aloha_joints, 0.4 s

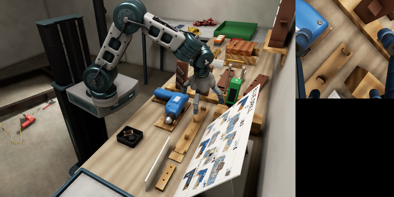R joints 33 -59 25 102 -31 41 42, 509 223 115, -6 41 -91, 99 14 -1, 155, tips 0 -87 159, 87 0 158, 0 87 158, -87 0 158. Torso joints 575. Base. Camera 803 -538 624, -53 65 -55, 79 61 -3
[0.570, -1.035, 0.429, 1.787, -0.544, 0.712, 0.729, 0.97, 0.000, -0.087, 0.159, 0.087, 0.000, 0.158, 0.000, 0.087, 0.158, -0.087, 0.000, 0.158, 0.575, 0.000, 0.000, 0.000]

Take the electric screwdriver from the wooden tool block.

[0.537, -1.082, 0.242, 1.794, -0.485, 0.870, 0.798, 0.76, 0.000, -0.070, 0.158, 0.068, 0.000, 0.158, 0.000, 0.069, 0.158, -0.070, 0.000, 0.158, 0.575, 0.000, 0.000, 0.000]
